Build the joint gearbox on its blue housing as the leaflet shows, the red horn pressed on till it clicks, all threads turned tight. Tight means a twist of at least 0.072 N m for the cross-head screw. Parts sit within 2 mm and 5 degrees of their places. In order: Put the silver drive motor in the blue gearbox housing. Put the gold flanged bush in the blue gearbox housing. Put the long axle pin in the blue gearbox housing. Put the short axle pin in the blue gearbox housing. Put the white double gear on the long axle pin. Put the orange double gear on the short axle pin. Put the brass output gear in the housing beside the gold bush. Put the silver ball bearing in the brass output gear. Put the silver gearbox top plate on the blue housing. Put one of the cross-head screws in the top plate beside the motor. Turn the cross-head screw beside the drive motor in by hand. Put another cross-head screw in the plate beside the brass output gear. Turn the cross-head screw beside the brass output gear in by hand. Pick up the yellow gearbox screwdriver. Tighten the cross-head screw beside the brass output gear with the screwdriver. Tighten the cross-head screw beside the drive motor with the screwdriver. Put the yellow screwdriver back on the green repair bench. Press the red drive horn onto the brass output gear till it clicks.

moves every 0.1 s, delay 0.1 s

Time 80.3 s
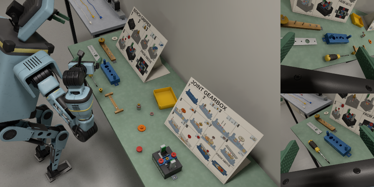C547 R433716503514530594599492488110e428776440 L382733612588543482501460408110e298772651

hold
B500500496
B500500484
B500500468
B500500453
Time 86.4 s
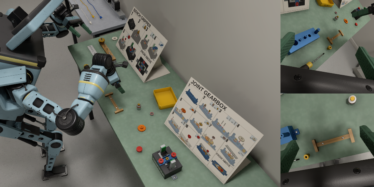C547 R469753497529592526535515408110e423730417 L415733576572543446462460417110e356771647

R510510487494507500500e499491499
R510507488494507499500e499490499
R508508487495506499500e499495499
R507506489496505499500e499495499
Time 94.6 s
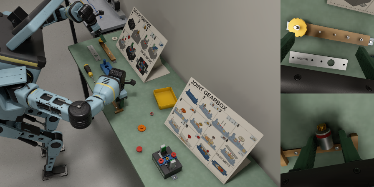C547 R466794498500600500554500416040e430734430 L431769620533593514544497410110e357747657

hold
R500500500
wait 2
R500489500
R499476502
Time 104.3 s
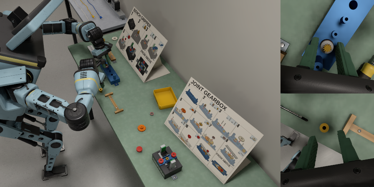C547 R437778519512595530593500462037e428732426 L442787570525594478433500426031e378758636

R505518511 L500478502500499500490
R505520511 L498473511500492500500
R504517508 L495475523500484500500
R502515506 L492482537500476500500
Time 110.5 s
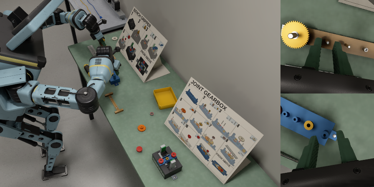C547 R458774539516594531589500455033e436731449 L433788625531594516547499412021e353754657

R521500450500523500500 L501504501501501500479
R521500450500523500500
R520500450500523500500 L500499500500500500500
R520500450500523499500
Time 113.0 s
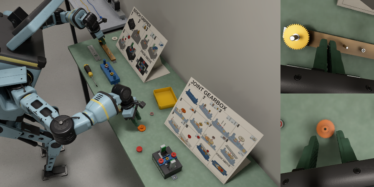C547 R494782457536593492479500402033e417733409 L433783625531594516547500412003e354753657

L513466477500498500500e528484487
L519475466500497501500e535477482
L522487458500496501500e536473479
L521495453500496500500e536480474
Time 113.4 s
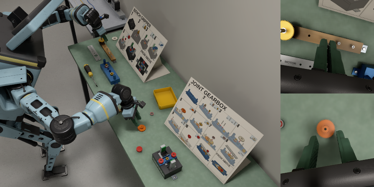C547 R494782457536593492479500402033e417733410 L439772614530594517550500413003e365746652

L517498452500496499500e533483472
L512500450500496499500e530483471
L507499449500496500500e527481471
L502500448500497500500e525481469
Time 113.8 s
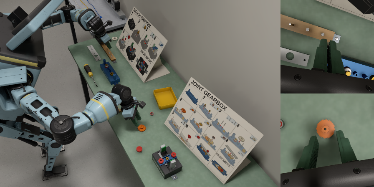C547 R494782457536593492479500402033e417733410 L446771593529594519555500417003e379738641

L497501448500497500500e522485469
L495504450499497500500e520492468
L494510454499497500500e517492470
L496516468500498499500e512495477
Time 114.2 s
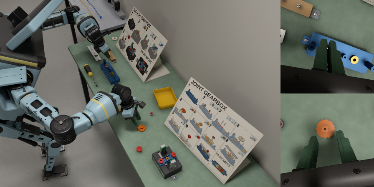C547 R494782457536593492479500402033e417733410 L445773571527594521559500419003e390731627

L498519483500499500500
L499514493
hold
L500500500
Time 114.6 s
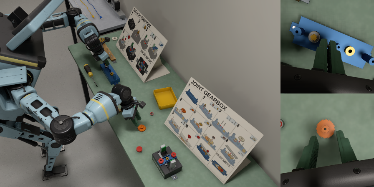C547 R494782457536593492479500402033e417733409 L444779564527594521561500420003e393732620

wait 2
L500503501
L500506501
L500506501
L500504500
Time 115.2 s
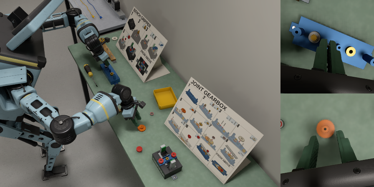C547 R494782457536593492479500402033e417733409 L444780564527594521560500420003e393732621

L500503500
L500503499
L500502500
L500501500
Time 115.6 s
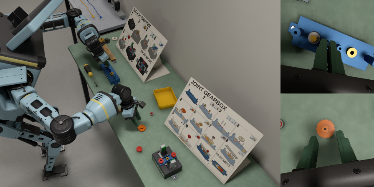C547 R494782457536593492479500402033e417733409 L444781565527594521560500420003e393733621

hold
hold
L500504500
L500508500
hold
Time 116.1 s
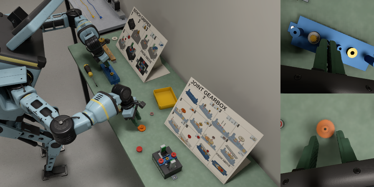C547 R494782457536593492479500402033e417733409 L444782564527594521560500420003e393734621

L500502500500499500510
L500500500
hold
hold
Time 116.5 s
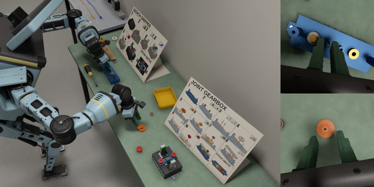C547 R494782457536593492479500402033e417733409 L444784564527594521561500421013e393735621

hold
hold
hold
hold
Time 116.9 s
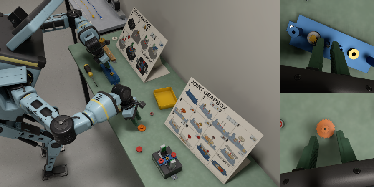C547 R494782457536593492479500402033e417733409 L444784564527594521561500421013e393735621

L500488500
L500477502500501500507
L498474510500504500500
L495479522500506500500
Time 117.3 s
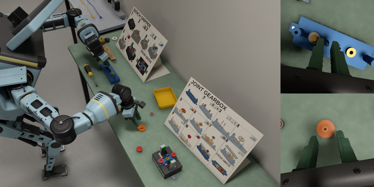C547 R494782457536593492479500402033e417733409 L444779565527594521561500420014e393732621

L492487536500510500500
L490496546500513500500
L489501550500514500500
L489503550500514500500e463501543
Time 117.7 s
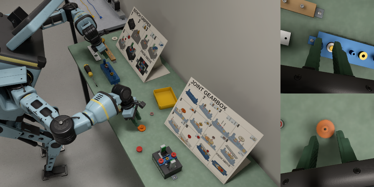C547 R494782457536593492479500402033e416733409 L441773579530594517549500413020e385730635

L489504549500514500500e461501539
L489504549500514500500e459503536
L489506548500514500500e458505532
L490507546500513500500e459505527
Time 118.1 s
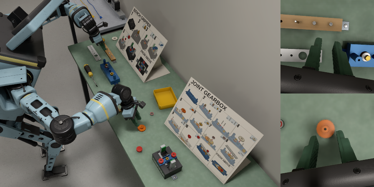C547 R494782457536593492479500402033e417733409 L436774600533594510529500404020e368731652

L494510536500510500500
L498513524500506500500
L501509512501503500500
hold
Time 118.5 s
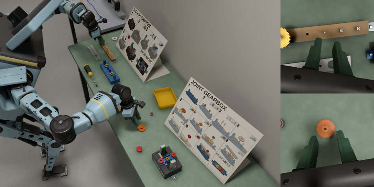C547 R494782457536593492479500402033e416733409 L433778615535594505515499401020e354733660

hold
hold
L503509500
L505517500
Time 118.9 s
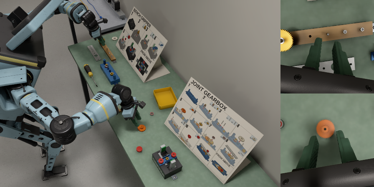C547 R494782457536593492479500402033e416733409 L433779616535594505514500401020e354733661

L506520500
L506518501
L506518501
L506516501
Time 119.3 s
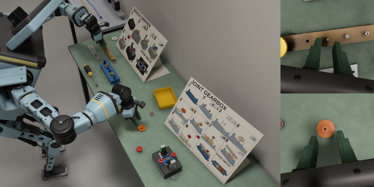C547 R494782457536593492479500402033e416733410 L436787616535594505514500401020e355737660

L504510500
L501503500
hold
L500499500500500500479
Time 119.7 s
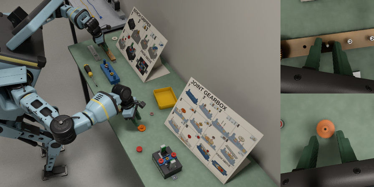C547 R494782457536593492479500402033e416733410 L438791617535594505514500401020e356739659

L500500500
hold
hold
hold
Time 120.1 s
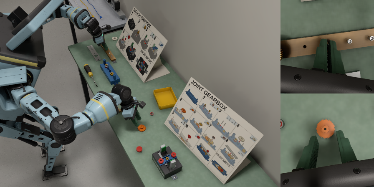C547 R494782457536593492479500402033e416733410 L438791617535594505514500401003e356739659

hold
L500493500
L500486500
L501476499
L503470495e506484498
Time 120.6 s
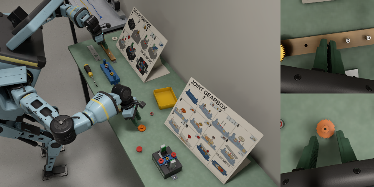C547 R494782457536593492479500402033e416733410 L438787617535594505514500401003e356738659

L509466483
L516468469
L522479458
L523492452499500500500
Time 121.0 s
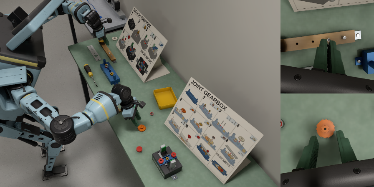C547 R494782457536593492479500402033e417733409 L442774607535594505514500401003e363732655

L519498449
L513499446e532495468
L506500445
L500500445
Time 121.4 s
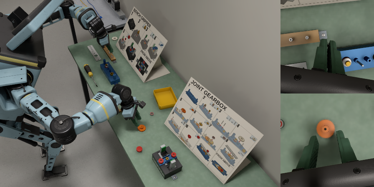C547 R494782457536593492479500402033e417733410 L450773585535594505514500401003e379730642

L496502445500501500500
L494505448
L494512461
L496516475
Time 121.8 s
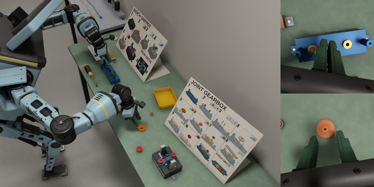C547 R494782457536593492479500402033e417733410 L448774563535594505513500401003e389730628

L498511489
L499504497
L500500500
hold
hold
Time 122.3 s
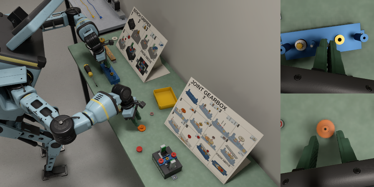C547 R494782457536593492479500402033e417733410 L447778558535594504513500401003e391732623

L500502500
L500505500
L500505500
L500504500
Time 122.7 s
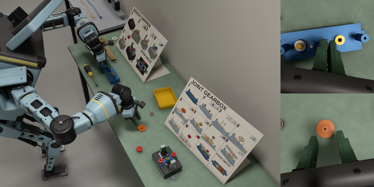C547 R494782457536593492479500402033e417733409 L447779558535594504513500401003e391733623

L500504500
L500504500
hold
hold
L500501500
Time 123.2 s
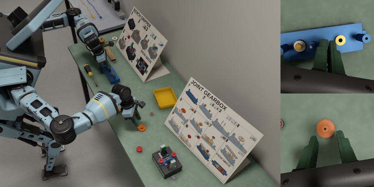C547 R494782457536593492479500402033e417733409 L447780558535594504513500401003e391733623

L500500500
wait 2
L499500500
hold
L500501500
L500502500
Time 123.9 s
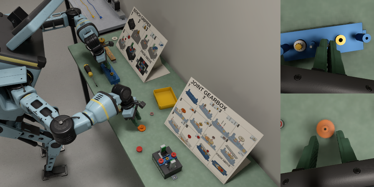C547 R494782457536593492479500402033e417733409 L447780558535594504513500401003e391733623

hold
hold
hold
L500504500
L500507500
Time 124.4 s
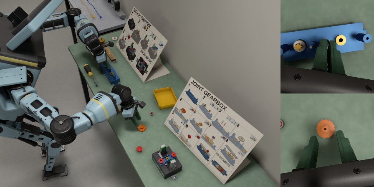C547 R494782457536593492479500402033e417733409 L447781558535594504513500401003e391734623

L500506500
L500502500500500500510
hold
hold
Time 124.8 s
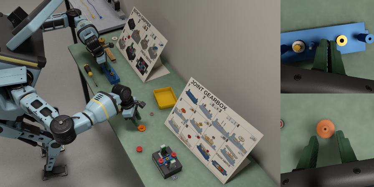C547 R494782457536593492479500402033e417733409 L447783558535594504513500401010e391735623

hold
hold
hold
L500488500
L500476503500500500518
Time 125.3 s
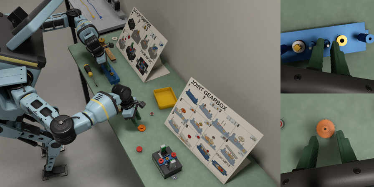C547 R494782457536593492479500402033e417733409 L447783558535594504513500401013e391735623

L499474516500499500500
L499480532500498500500e487488523
L498488546500497500500e479492534
L498496553500497500500e475498537
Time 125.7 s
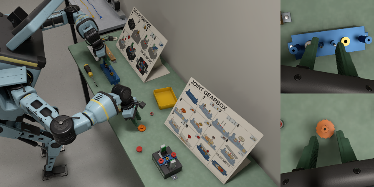C547 R494782457536593492479500402033e416733409 L447773565535594505514500401031e389730628

L497501555500497500500e474502534
L498501555500497500500e472503533
L498501556500497501500e471502530
L497503556500497501500e471503527
